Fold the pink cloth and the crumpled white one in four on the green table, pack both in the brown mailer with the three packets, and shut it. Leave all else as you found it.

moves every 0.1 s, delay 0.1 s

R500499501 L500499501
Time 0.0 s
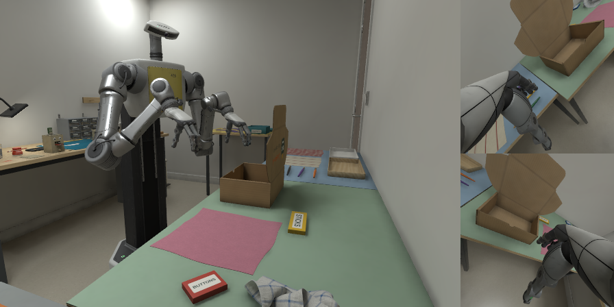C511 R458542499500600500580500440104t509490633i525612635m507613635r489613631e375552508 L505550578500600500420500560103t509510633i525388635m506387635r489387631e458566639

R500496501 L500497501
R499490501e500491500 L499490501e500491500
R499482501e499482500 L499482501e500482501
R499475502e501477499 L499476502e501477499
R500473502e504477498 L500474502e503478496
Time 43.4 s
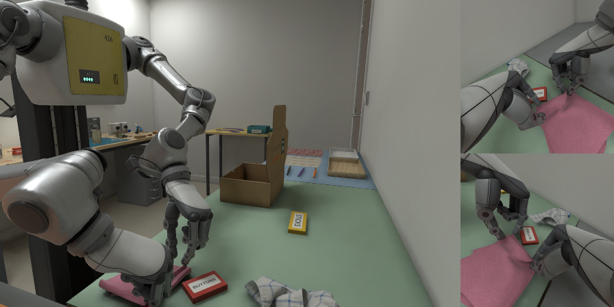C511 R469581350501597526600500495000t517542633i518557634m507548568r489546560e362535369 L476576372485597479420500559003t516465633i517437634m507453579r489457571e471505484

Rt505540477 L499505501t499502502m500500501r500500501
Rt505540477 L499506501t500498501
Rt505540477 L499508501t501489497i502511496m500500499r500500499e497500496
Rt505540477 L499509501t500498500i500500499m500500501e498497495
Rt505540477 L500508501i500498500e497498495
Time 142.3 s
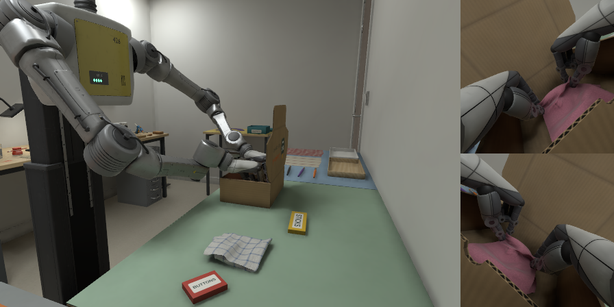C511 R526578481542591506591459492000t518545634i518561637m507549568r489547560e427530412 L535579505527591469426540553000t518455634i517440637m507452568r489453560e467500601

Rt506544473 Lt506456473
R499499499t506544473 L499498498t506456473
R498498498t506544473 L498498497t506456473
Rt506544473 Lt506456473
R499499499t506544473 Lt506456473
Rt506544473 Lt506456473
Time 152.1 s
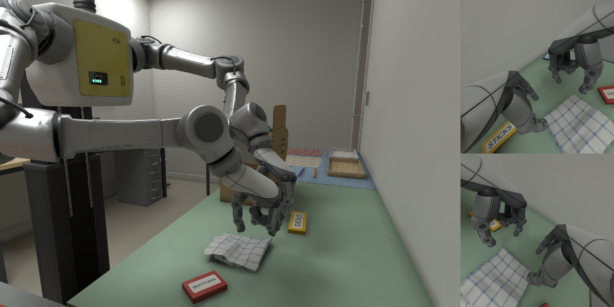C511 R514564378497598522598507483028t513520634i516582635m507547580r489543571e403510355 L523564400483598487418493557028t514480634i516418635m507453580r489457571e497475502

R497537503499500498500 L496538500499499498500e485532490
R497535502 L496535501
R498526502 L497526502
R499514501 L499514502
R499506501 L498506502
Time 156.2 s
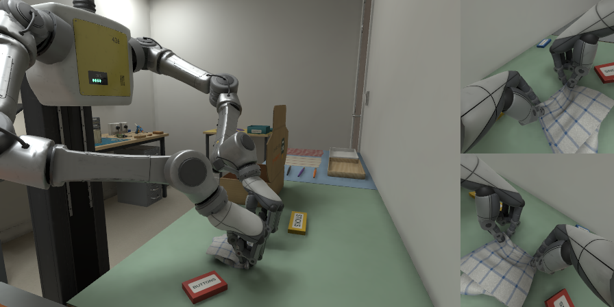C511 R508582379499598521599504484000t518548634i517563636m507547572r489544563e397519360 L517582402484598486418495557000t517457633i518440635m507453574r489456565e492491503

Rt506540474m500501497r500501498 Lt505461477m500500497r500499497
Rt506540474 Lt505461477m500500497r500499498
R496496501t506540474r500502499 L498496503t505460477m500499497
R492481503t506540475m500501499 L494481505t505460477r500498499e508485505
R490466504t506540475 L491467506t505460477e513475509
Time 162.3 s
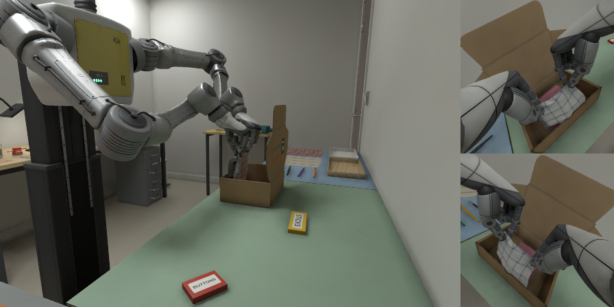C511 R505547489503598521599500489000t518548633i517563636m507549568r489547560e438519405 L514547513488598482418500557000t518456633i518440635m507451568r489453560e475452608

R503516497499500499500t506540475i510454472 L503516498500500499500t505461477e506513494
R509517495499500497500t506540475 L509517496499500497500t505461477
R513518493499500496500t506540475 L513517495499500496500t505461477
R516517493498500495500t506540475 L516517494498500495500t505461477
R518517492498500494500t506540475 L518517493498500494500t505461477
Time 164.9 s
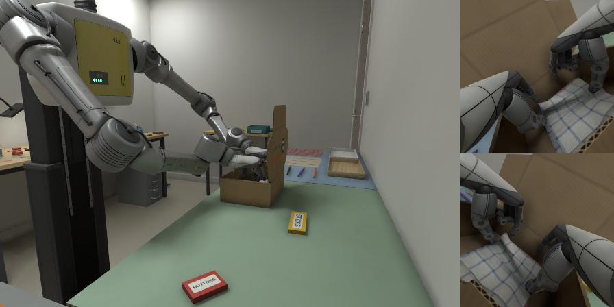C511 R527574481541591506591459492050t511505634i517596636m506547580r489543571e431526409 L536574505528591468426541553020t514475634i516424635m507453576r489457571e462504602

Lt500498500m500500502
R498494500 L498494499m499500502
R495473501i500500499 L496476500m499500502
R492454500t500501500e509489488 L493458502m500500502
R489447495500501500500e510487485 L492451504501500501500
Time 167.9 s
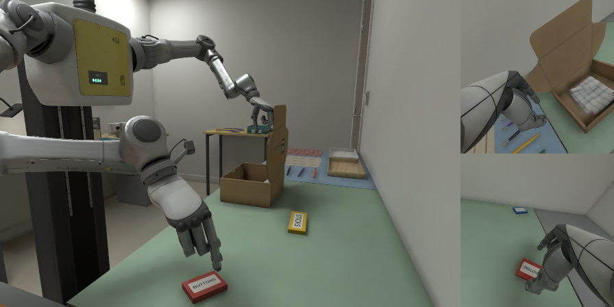C511 R489567363522597515556500417050t511506634i516596636m506547581r489543571e378513350 L533531543493599488414500550016t515472634i516426635m507453580r489457571e462434615

hold
hold
hold
L498499499
R498499500 L497498499
L497498499
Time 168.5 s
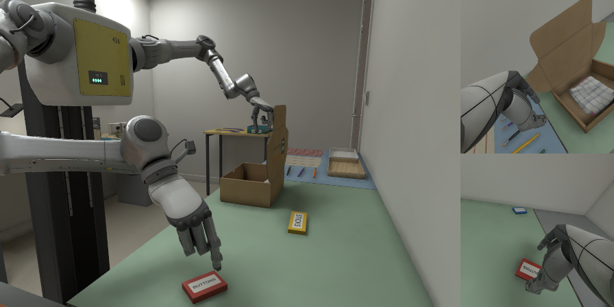C511 R489567363521597514555500417050t511506634i516596636m506547581r489543571e378513350 L533531543493599488414500550016t515472634i516426635m507453580r489457571e462434615

hold
hold
R499501499
R500511498
R500523497
R500527497
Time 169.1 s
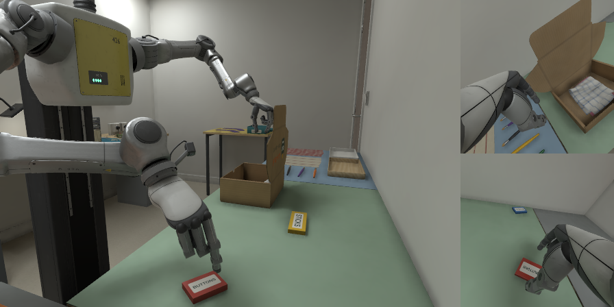C511 R489569362521597514555500417050t511506634i516596636m506547581r489543571e378514350 L532531543493599488414500550016t515472634i516426635m507453580r489457571e462434615

R500524498
R499519499e503506506
R499514500
R499507500
R498502500
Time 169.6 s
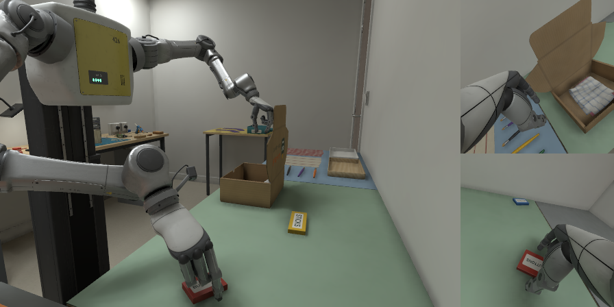C511 R489581362521597514555500417050t511506634i516596636m506547581r489543571e379518354 L532531543493599488414500550016t515472634i516426635m507453580r489457571e462434615

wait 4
Rt500503500i500498500
Rt501504500i501497500
Rt501504500
Rt501504500i500497500
Rt501504500i500496500
hold
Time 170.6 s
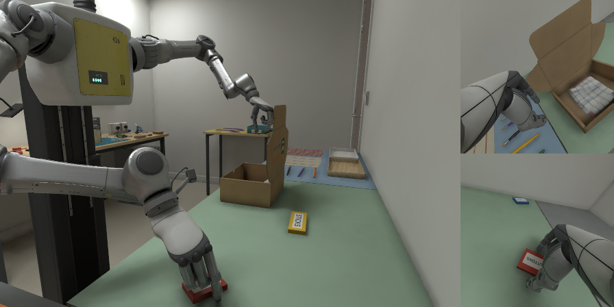C511 R489582362521597514555500417043t512510634i516592636m506547581r489543571e378519355 L532531543493599488414500550016t515472634i516426635m507453580r489457571e462434615

Rt501503500i500496500
Rt501503500i500496500
Ri500496500
Ri500495500
Rt500502500i500495500
Ri499495499
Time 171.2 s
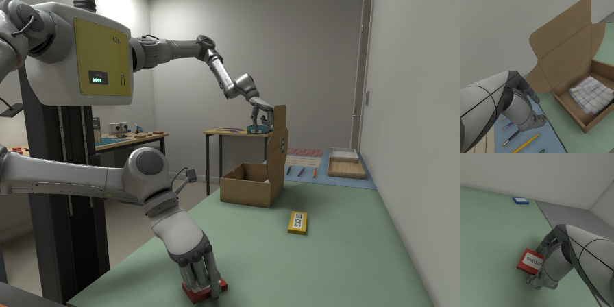C511 R489582362521597514555500417035t513515634i517585636m506547581r489543571e378519355 L532531543493599488414500550016t515472634i516426635m507453580r489457571e462434615

Rt501502500i500494499
Rt501503500i500495500
Rt500499500i500501500
Rt500503500i500497500m500500499r500500499
Rt500508500i501492499m500500497r500501497
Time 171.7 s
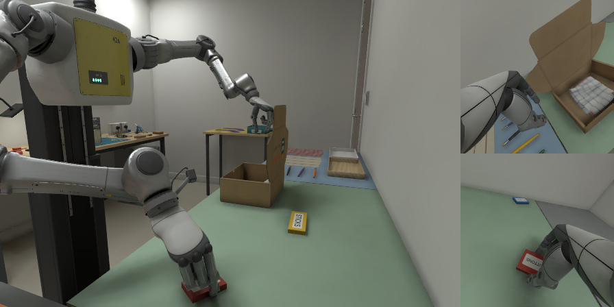C511 R489582362521597514555500417032t513516634i516581635m506547581r489543571e378519355 L532531543493599488414500550016t515472634i516426635m507453580r489457571e462434615

Rt501512499i501488498m500500496r500500497
Rt500511498r500500497
Rt501512498i501488498m500500497r500500497
Rt501512498m500500497r500500497
Rt501512499m500500497r500500497
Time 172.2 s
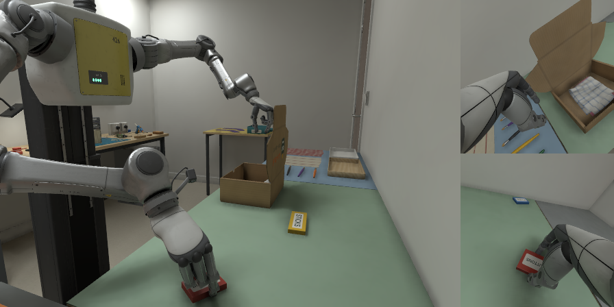C511 R489582362521597514555500417029t513518634i516579635m506547576r489544567e378519355 L532531543493599488414500550016t515472634i516426635m507453580r489457571e462434615

Rt500512499m501500497r500501497
R499487500t500512499m501500497r500501497
R499465501t500512498m500500497r500501497
R501455510500499500500t500512498m500500497e506484487
R504460525500497500500t500512498m500501497r500501498
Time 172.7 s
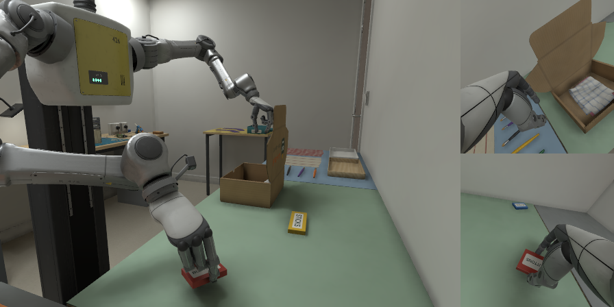C511 R489572362522597514555499417029t513518634i516579635m507547571r489545562e378516353 L532531543493599488414500550016t515472634i516426635m507453580r489457571e462434615

R507472539500495501500t500512498i501488498
R510484548501494501500t500512498r500502499
R511491551501493500500t500512498m500501499e525509514
R511493552500493500500t500512499e527509515
R511493552500493500500t500512499e528509518
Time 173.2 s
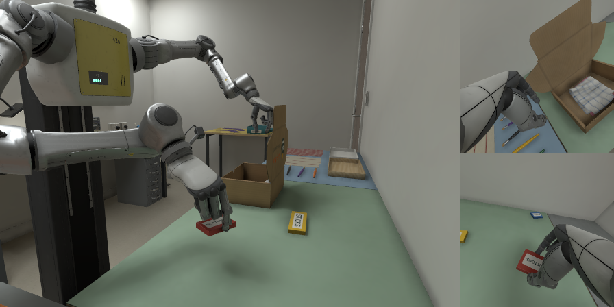C511 R494561386520597516564500423029t513518634i516579635m507548568r489547560e387517354 L533531543493599488414500550016t515472634i516426635m507453580r489457571e462434615

R511493552501493500500t500512499e529510520
R510493552501493500500t500512498e529509522
R510493551500493500500t500512498e530508523
R511493551500493500500t500512498e530506525
R511493551501493500500t500512498e530505526
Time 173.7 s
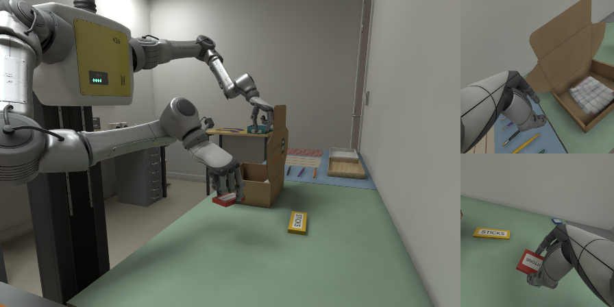C511 R500558415517597518573500432030t513518634i516579635m507549568r489547560e403522366 L532531543493599488414500550016t515472634i516426635m507453580r489457571e462434616

R511492551501493500500t500512498e530504527
R510493550500493500500t500512498e529503529
R510493551500494500500t500512498e529501530
R510492551501494500500t500512498e529500532
R510492551501493500500t500512499e527499532
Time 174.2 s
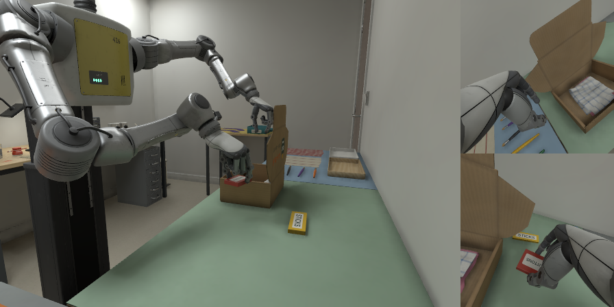C511 R506555441515597520580500440030t513518634i516579635m507549568r489547560e419524381 L533531543493599488414500550016t515472634i516426635m507453580r489457571e462434615

R511493551500493499500t500512499e526496533
R511493551500493499500t500512499e525495535
R510492551501493500500t500512498e524494536
R510492551501493500500t500512498e523492536
R510492550500494499500t500512498e522490537
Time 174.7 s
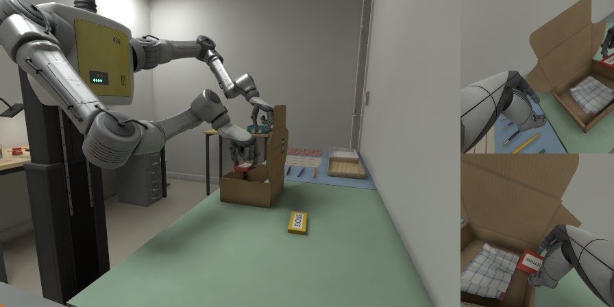C511 R513551472511597523588501452030t513518634i516579635m507549568r489547560e433522400 L533531543493599488414500550016t515472634i516426635m507453580r489457571e462434615

R510492551501494499500t500512498e520489538
R510493551501493499500t500512498e519488539
R510500546500493499500t500512498e518485534
R509512538500495500500t500512498e518481524
R507523524501497500500t500512498e515481513
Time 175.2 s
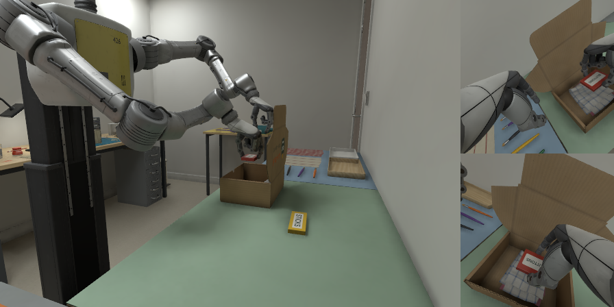C511 R519550500509597523593500463030t513518634i516579635m507549568r489547560e443515420 L533531543493599488414500550016t515472634i516426635m507453580r489457571e462434615

R504531509t500512498e511485503
R502534500t500512499e508488499
R502535496t500512499e507490500
R502535496t500512499e507490503
R501535497t500512498e506491507
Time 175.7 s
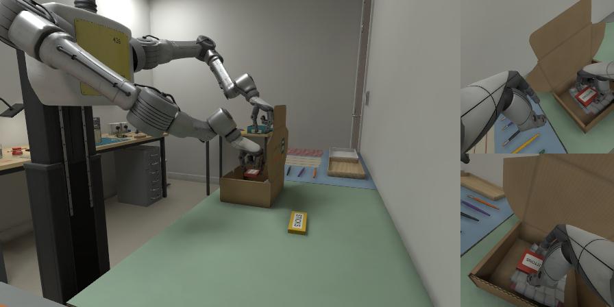C511 R522568504509597524594500465030t513518634i516579635m507549568r489547560e449508423 L532531543493599488414500550016t515472634i516426635m507453580r489457571e462434615

R501525498t500512498e504494508
R500511498t499512498e502497505
Rt499512498
Rt499512498
Rt499512498
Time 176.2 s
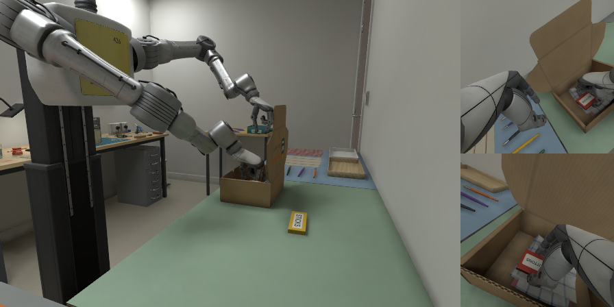C511 R523578504509597524594500465030t513518634i516579635m507549568r489547560e451505425 L533531543493599488414500550016t515472634i516426635m507453580r489457571e462434616

Rt499512498
Rt499512498
Rt500506499i501495499
Rt500499500i500501500
hold
Rt500499500
Ri500501500
Rt500499500
Rt499495500i500506500m500500501r500499501
Rt499492500i500510500m500499506r500498505
Rt498491500i500512500r500499506
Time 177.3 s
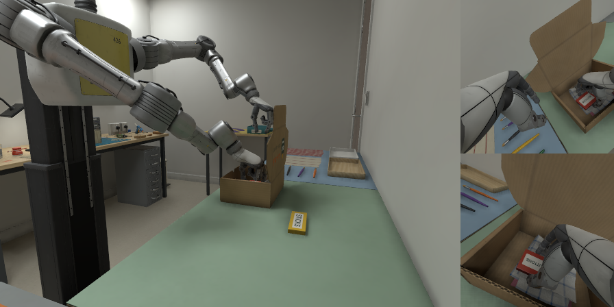C511 R523577504509597524594500465035t513515634i516582635m507549568r489547560e451505425 L533531543493599488414500550016t515472634i516426635m507453580r489457571e462434615

Rt499492500i500510500m500500506r500499506
Rt499496500m500500506r500499506
Rt500499500m500499506
Rr500499503
hold
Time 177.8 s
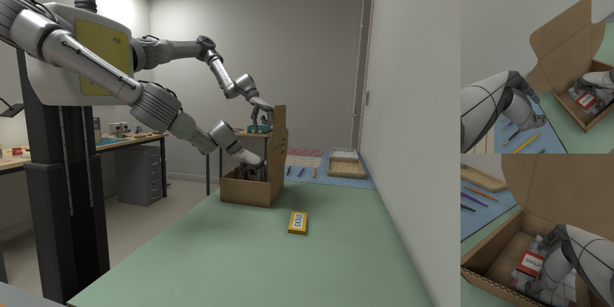C511 R523577504509597524594500465051t511505634i516596636m507547578r489544570e451505425 L533531543493599488414500550016t515472634i516426635m507453580r489457571e462434615

R497485500e507489497 L501499512
R494463501e513478491 L504499532
R491450499e513474486 L506499544
R489447496499499500500e512474484 L506499547
R489456483498498500500e508477475 L507499547e492494503
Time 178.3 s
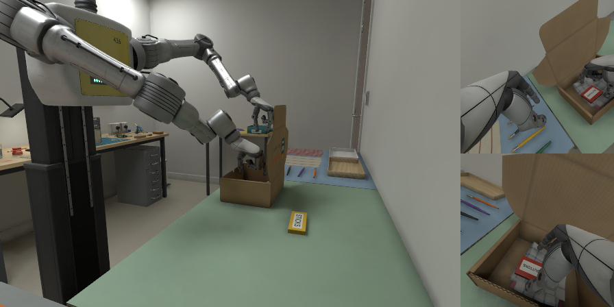C511 R521564504509597524594500465050t511505634i516596636m507547580r489544571e455497421 L535531555493599488414500550016t515472634i516426635m507453580r489457571e458431617

R489469465498498501500e503482463 L508499547e493498503
R489480453497497502500e497485455 L507500546
R488487449497497501500e493487453 L506499545
R488490448497497501500e490486453 L506499546
R488491448497497502500e488486455 L506499546
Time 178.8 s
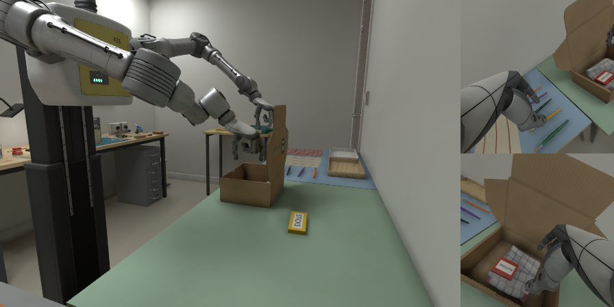C511 R515549485508597521595499469050t511505634i516596636m507547580r489544571e455488399 L539531581493599487413501550016t515472634i516426635m507453580r489457571e453429619

R488491448496496502500e485485456 L504499533
R489491448496496501500e483483457 L501499514
R489491447497497501500e481482459
R488491447497497501500e478482460
R488491449497497501500e476482462
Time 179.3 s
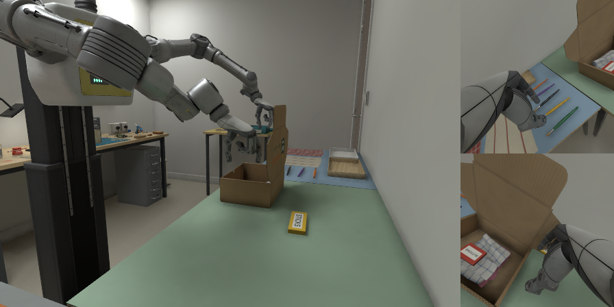C511 R510545460505599516597499474050t511505634i516596636m507547580r489544571e446479374 L541532595493599487414500550016t515472634i516426635m507453580r489457571e454430619

R489491449497497501500e475481465
R489490449497497501500e473480466
R489490449497497501500e471479468
R488491449497497501500e470479471
R488491449497497501500
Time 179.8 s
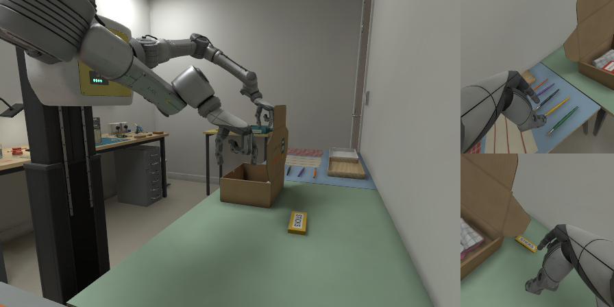C511 R504540429503599510598499481050t511505634i516596636m507547580r489544571e431469354 L541532595493599488414500550016t515472634i516426635m507453580r489457571e454430619

R489491448497497501500
R489490449497497501500
R489491449497497501500e470476482
R489491449497497501500
R489490449497498501500
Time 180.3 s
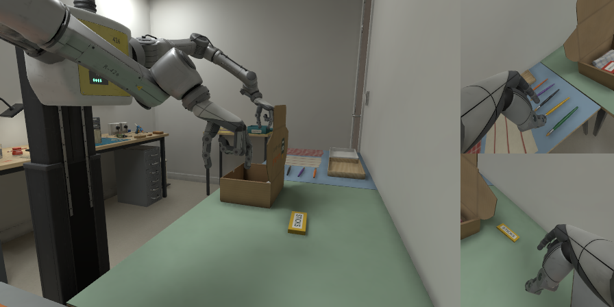C511 R498535400501600504599499487050t511505634i516596636m507547580r489544571e412457340 L541531595493599488414500550016t515472634i516426635m507453580r489457571e454430619

R488491449497498501500
R491493462498498501500
R496497483499499500500
R499499497
hold
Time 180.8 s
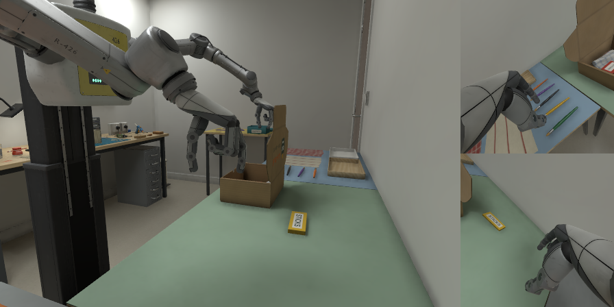C511 R494531379500600500600500491050t511505634i516596636m507547580r489544571e398449335 L541531595493599488414500550016t515472634i516426635m507453580r489457571e454430619

hold
B503499500
B511495500
B522490500
B532485500
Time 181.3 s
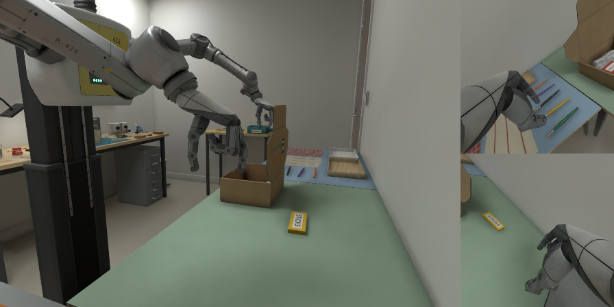C511 R495531378500600500600500490050t511505634i516596636m507547580r489544571e400450334 L542531594493599488414500550016t515472634i516426635m507453580r489457571e455430618

B540482500
B546479500
B549477500
B550477500
B548478500
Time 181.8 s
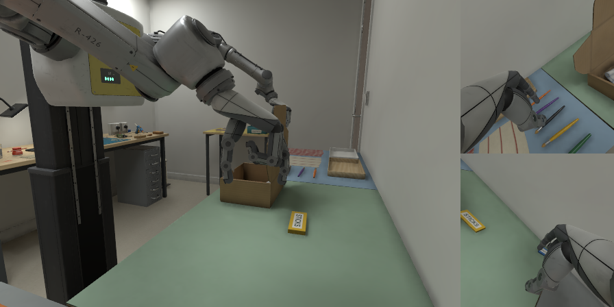C511 R514532360500600500600500490050t511505634i516596636m507547580r489544571e418450316 L561532576493599488414500550016t515472634i516426635m507453580r489457571e473430600

B544479500
B539482500
B531486500
B521490500
B510495500
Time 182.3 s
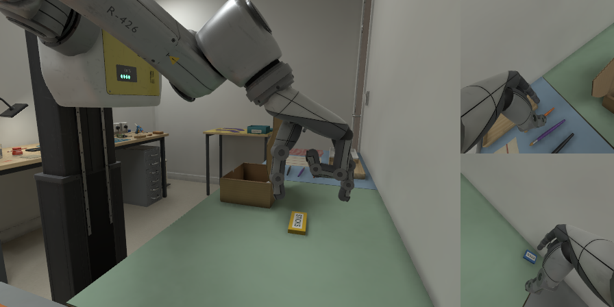C511 R530532343500600500600500490050t511505634i516596636m507547580r489544571e435449298 L577531559493599488414500550016t515472634i516426635m507453580r489457571e490430583

hold
hold
hold
hold
hold
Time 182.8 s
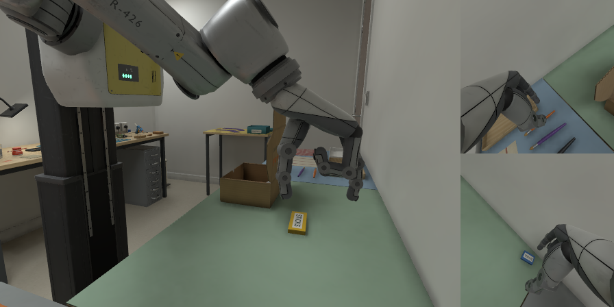C511 R532531341500600500600500490050t511505634i516596636m507547580r489544571e437449296 L579531557493599488414500550016t515472634i516426635m507453580r489457571e492430581

hold
hold
hold
hold
R513517494
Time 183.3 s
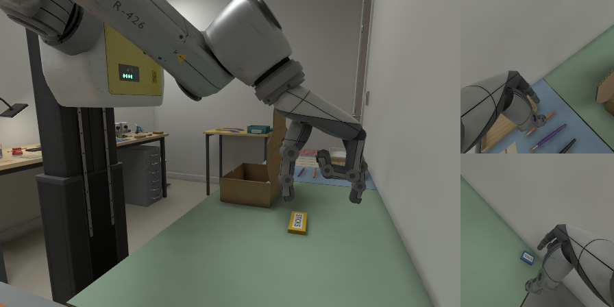C511 R533531341500600500600500490050t511505634i516596636m507547580r489544571e437449296 L580531557493599488414500550016t515472634i516426635m507453580r489457571e492430581

R528535489
R533543487
R532542487
R531540488e529529516
R530540488e528529518
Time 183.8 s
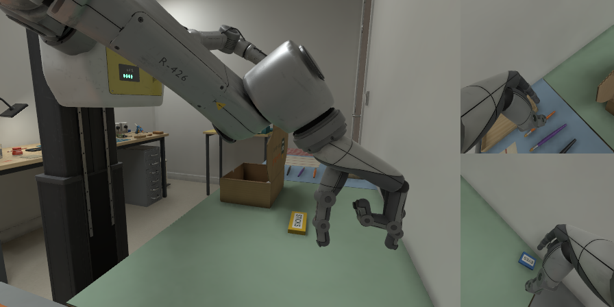C511 R547548336499600500600501491050t511505634i516596636m507547580r489544571e448461301 L580532556493599488414500550016t515472634i516426635m507453580r489457571e492430581

R531540487e529530521
R529538488
R518523492
R505508497
hold
